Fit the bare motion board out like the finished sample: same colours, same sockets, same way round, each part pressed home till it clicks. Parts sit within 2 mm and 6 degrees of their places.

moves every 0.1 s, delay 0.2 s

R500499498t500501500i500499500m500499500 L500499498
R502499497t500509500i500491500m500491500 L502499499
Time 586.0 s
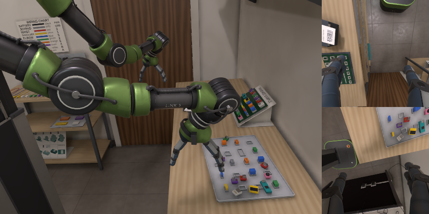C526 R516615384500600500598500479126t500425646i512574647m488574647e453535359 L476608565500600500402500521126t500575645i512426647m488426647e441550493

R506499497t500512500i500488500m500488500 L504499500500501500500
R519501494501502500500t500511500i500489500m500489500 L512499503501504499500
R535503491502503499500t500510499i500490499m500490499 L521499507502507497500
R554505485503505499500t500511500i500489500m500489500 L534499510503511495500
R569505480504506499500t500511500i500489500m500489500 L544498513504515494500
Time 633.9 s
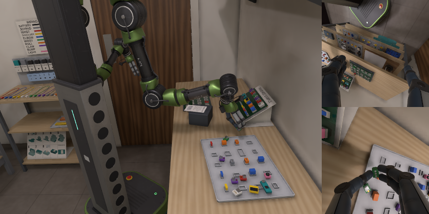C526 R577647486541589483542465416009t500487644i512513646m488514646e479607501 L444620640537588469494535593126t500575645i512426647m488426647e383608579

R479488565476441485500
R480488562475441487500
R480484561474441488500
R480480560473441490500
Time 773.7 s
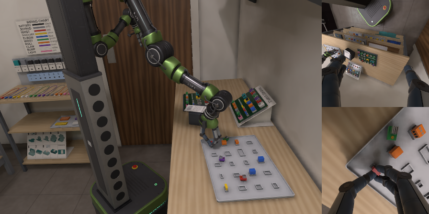C526 R543660471508600495580491440000t500495644i512509646m488503644e492557504 L462577662531588463510535593126t500575645i512426647m488426647e391565612

R499484500
R498471501i500489495
R497470506499496499500
R495476514499489498500
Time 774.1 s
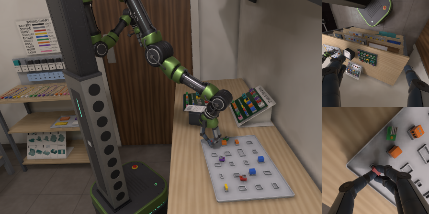C526 R543659471508600495580491440000t500495644i512509646m488503644e491557504 L462577662531588463510535593126t500575645i512426647m488426647e391565612

R491484529499477496500
R487485544498465493500
R483477559497452491500
R481468569497443490500
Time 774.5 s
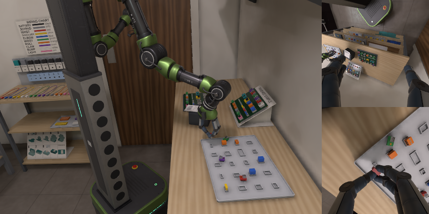C526 R543650475510599495586488450000t500495644i512509646m488503644e484561511 L462577662531588463510535593126t500575645i512426647m488426647e391565612

R479462575497438491500
R479463577497436494500
R480471577498436499500
R481481577497437504500
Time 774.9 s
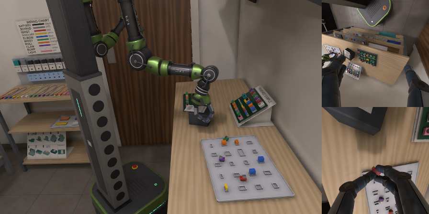C526 R542640498522597500597478511000t500495644i512509646m488503644e465565524 L462577662531588463510535593126t500575645i512426647m488426647e391565612

R482491578497439507500
R483497579496440508500
R483499579497441507500
R482501579497441506500
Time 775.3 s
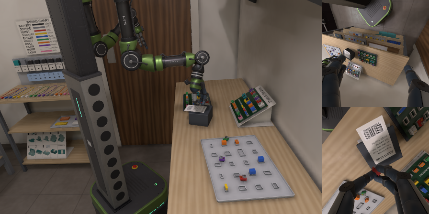C526 R540632526515598511563481575000t500495644i512509646m488503644e457565525 L462577662531588463510535593126t500575645i512426647m488426647e391565612

R481507579498441505500t500507497i500488495
R481514578499441504500
R482525574500444502500
R484533566501449501500
